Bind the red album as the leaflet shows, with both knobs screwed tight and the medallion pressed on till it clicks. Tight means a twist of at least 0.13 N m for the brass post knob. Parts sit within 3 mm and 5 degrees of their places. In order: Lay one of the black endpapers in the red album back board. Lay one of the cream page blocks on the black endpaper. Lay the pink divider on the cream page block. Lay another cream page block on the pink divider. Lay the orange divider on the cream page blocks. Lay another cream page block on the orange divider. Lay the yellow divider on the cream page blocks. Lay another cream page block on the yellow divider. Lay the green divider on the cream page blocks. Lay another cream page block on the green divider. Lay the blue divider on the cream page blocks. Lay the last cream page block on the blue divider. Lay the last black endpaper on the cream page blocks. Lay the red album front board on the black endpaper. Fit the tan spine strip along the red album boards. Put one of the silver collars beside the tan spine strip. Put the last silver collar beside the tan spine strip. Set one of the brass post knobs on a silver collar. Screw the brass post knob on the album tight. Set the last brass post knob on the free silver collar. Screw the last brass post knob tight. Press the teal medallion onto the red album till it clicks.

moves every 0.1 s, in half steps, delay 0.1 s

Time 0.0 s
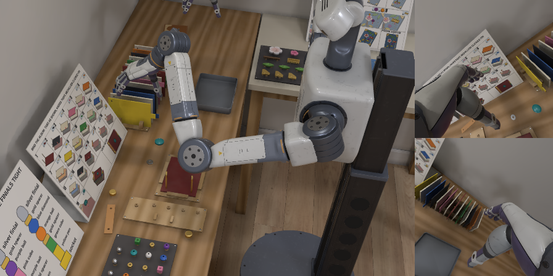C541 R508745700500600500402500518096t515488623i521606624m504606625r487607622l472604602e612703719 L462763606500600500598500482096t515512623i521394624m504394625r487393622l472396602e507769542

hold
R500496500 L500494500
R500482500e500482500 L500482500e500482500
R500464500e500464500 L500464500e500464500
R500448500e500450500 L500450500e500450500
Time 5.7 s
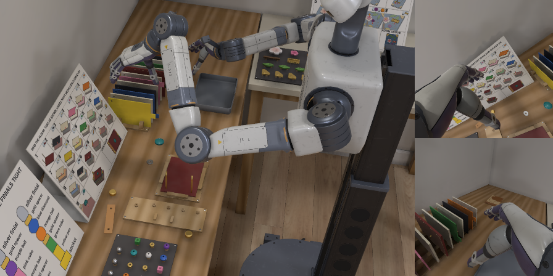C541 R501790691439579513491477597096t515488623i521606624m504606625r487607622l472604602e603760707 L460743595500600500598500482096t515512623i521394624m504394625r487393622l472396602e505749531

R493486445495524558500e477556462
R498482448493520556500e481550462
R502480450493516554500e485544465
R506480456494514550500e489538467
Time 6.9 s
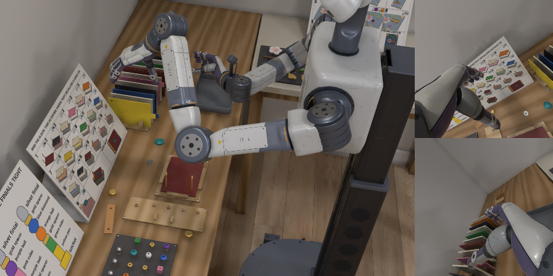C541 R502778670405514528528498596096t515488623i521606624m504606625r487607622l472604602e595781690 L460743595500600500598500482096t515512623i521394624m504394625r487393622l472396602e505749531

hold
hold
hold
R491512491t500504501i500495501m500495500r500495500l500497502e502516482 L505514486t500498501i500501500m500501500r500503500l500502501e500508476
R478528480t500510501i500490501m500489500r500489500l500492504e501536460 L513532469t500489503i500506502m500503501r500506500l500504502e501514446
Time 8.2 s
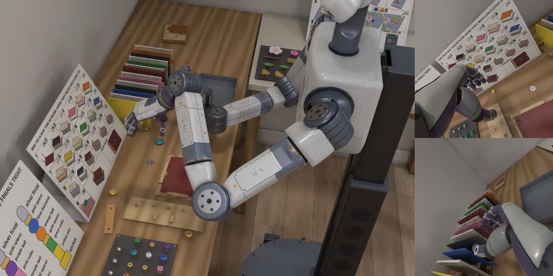C541 R482802657405513528528498596047t515516624i521577626m504578625r488578622l473578610e589798661 L471773567500600500598500482064t515493624i521415625m504413625r488414622l473408608e518767494

R488508501t500509500i500487500m500488500r500488500l500488500e500506482 L536598411t500490500i500510500m500512500r500512500l500511500
R496504500t500510500i500489500m500488500r500488500l500489500 L533594423t499493500i500511500m500512500r500512500l500510500
Rt500511500i500494500m500495500r500494500l500494500 L523586448t500498500i500505500m500507500r500505500l500510500
Rt500507500m500498500r500496500l500496500 L513576471t500498500i500505500m500505500r500504500l500503500
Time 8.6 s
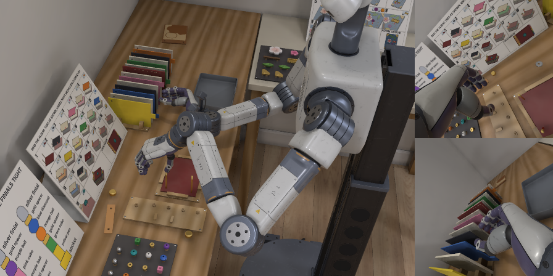C541 R478805656405514528528498596021t515526625i521562626m504563626r488563622l472564609e588800656 L478792549500600500598500482042t515481625i521425626m504423625r488426622l473421610e536772474

Rt501509497i500493498m500496499 L505558490t500499500m500501500l500504500
Rt500503500i500498500m500497500 L500538496t501489498i500508498m500503499
Rt501509497i500494498m500497499 L500518500t500497500i500501500m500502500
Rt499499501i500502500m500500501 Lt500492498i500504499m500503499
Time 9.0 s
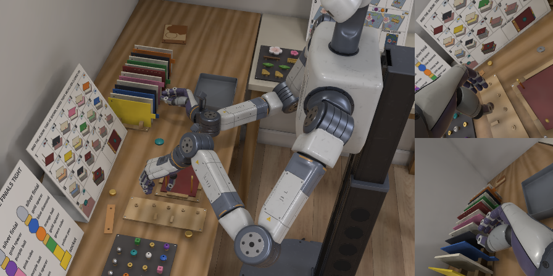C541 R478805657405514528528498596005t516537623i521556625m504558625r488559622l472561609e588800656 L480804546500600500598500482032t515477624i521431625m504428625r488429622l472427610e543774470

Ri500502500m500501500 L500502502t499503501i500497501m500501501
Rm500501500
hold
hold
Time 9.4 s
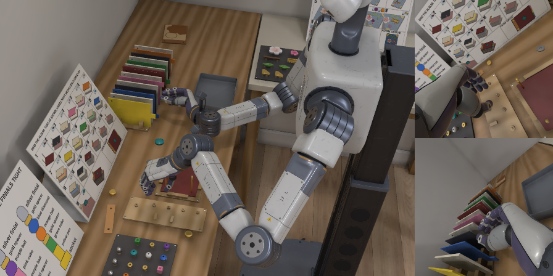C541 R478805657405514528528498596007t515536624i521558625m504559625r488559622l472560609e588800656 L480805546500600500598500482029t515475624i521432625m504430626r488430622l472428610e544775470

R492500501 Li500499500
R484502503
R472502504e481500484
R465504505e480502478
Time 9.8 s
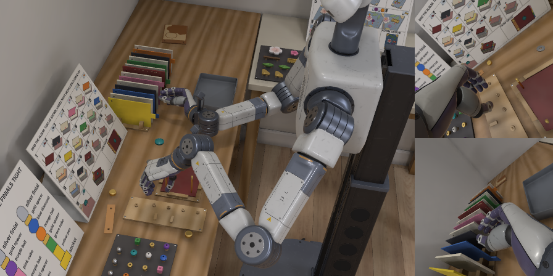C541 R476805657405514528528498596007t515536624i521558625m504559625r488559622l472560609e587800656 L480805546500600500598500482031t515476625i521430626m504430626r488430622l472428610e544775470

R468502503e482502478
R478502502r500498500l500499500e487500487
R490500501t501505499i500498500m500499500
Rt500501500m500498500
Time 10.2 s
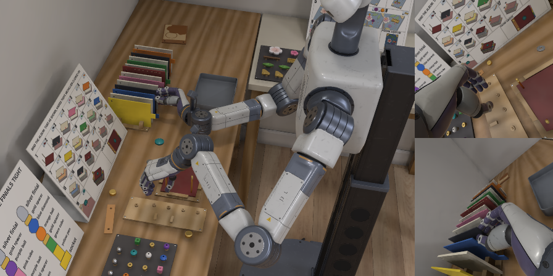C541 R471806658405514528528498596007t515536624i521558625m504559625r488558622l472560609e583800652 L480805546500600500598500482031t515476625i521430626m504430626r488430622l472428610e544775470

Rt501507498i500497499
Rt501512496i500495498m500497499r500496500l500495500
Rt502518493i499492497m500496498r500495500
Rt502518493i499490496m500495498
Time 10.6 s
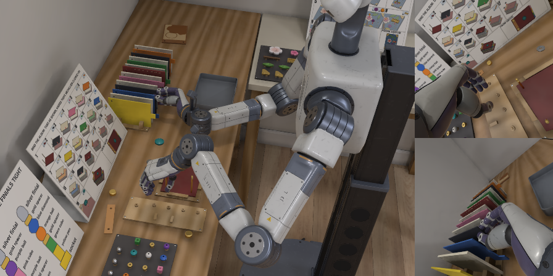C541 R471806658405514528528498596000t516542623i521556625m504556625r487556622l472557610e583800652 L480805546500600500598500482031t515476625i521430626m504430626r488430622l472428610e544775470

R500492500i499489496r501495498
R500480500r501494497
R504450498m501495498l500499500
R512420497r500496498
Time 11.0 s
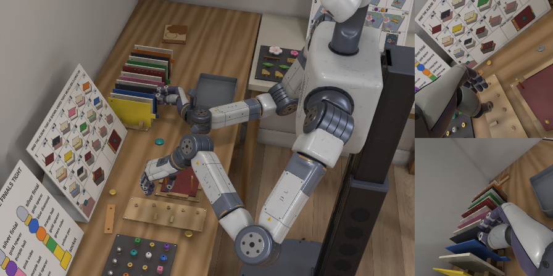C541 R471803658405514528528498596000t516542623i521555625m504556625r488555622l472555609e583800652 L480805546500600500598500482031t515476625i521430626m504430626r488430622l472428610e544775470

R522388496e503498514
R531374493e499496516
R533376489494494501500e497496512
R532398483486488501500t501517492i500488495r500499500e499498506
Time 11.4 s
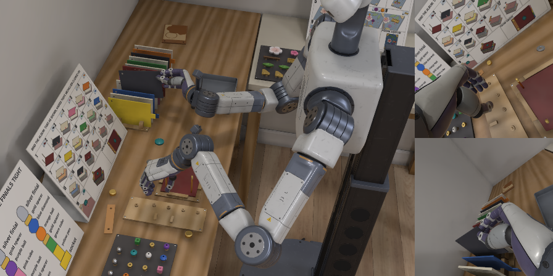C541 R475782657405514527527499596000t516542623i521556625m505555624r487553621l472554609e583799655 L480805546500600500598500482031t515476625i521430626m504430626r488430622l472428610e544775470

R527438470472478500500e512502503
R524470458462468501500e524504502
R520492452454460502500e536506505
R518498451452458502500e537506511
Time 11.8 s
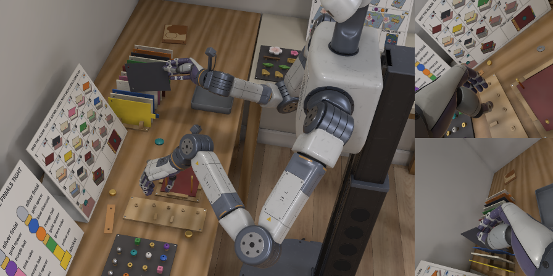C541 R481771648402518504508523597000t517542623i522555625m505555624r487553622l472554609e587800656 L480805546500600500598500482031t515476625i521430626m504430626r488430622l472428610e544775470

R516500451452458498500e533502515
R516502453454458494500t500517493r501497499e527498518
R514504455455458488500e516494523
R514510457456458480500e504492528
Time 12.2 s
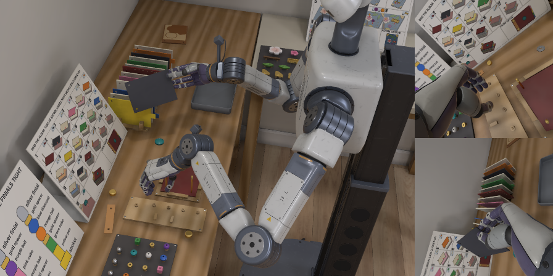C541 R484771639405517474486549586000t516542623i522555625m505555624r487553622l472554609e591800658 L480805546500600500598500482031t515476625i521430626m504430626r488430622l472428610e544775470

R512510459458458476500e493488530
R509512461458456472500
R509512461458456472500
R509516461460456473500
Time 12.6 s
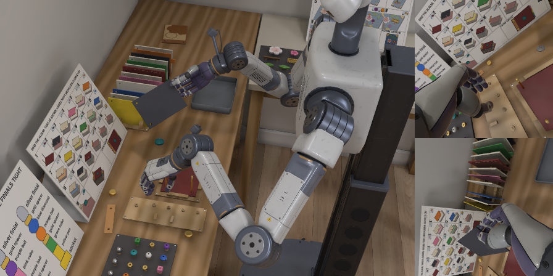C541 R486773629420519444474574562000t516542623i522555625m505555624r488553622l472554609e591798663 L480805546500600500598500482031t515476625i521430626m504430626r488430622l472428610e544775470

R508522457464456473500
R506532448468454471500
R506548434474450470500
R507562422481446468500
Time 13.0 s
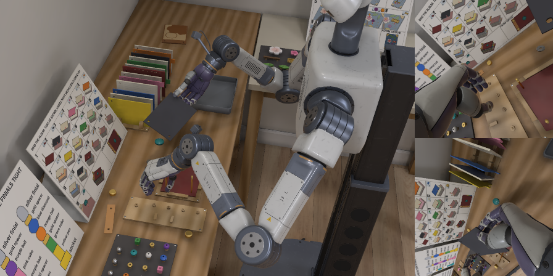C541 R489778619444516419475590535000t516542623i522555625m505555624r488553622l472554609e588796666 L480805546500600500598500482031t515476625i521430626m504430626r488430622l472428610e543775470

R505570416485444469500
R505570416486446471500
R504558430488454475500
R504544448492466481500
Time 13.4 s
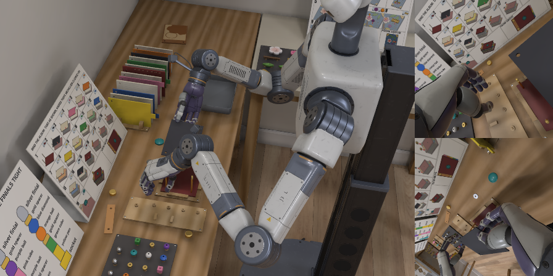C541 R492791602480514403485597517000t516542623i522555625m505555624r488553622l472554609e580795663 L480805546500600500598500482031t515476625i521430626m504430626r488430622l472428610e543775470

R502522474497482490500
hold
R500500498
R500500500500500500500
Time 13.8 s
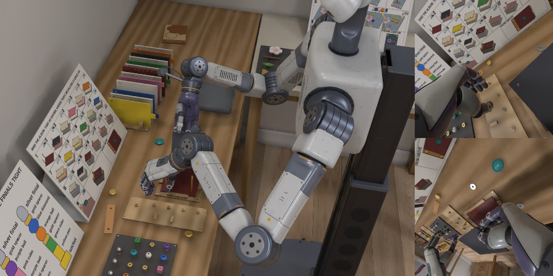C541 R492795597492512401490599513000t516542623i522555625m505555624r488553622l472554609e574794660 L480805546500600500598500482031t515476625i521430626m504430626r488430622l472428610e543775470

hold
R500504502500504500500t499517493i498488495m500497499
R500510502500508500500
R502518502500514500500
